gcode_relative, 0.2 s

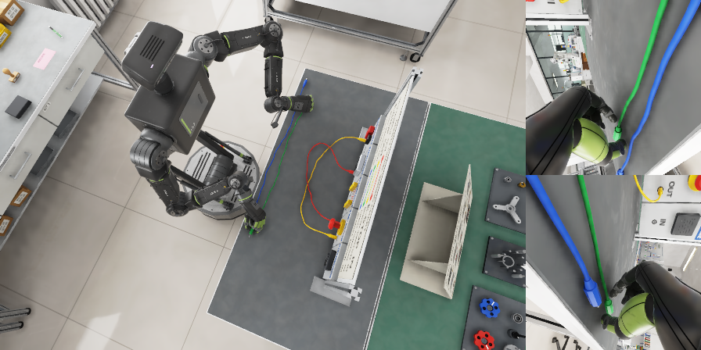R 415 -298 12, -1 -77 -64, 100 -4 3, 15, tips 14 26 124, 15 69 126, 6 43 74, -10 40 66, -21 39 59. L 435 342 12, 2 76 -65, -100 2 -1, 16, tips 15 -25 124, 15 -69 125, 6 -43 74, -10 -40 66, -22 -39 60. Base. Camera 605 -412 1290, -17 26 -95, 93 36 -7

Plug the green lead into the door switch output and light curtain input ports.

T1 G91 G1 X-0.3 Y-0.4 Z-1.5
T2 G91 G1 X-0.2 Y0.1 Z-0.5 A0.0 B0.0 C0.0 S15.4
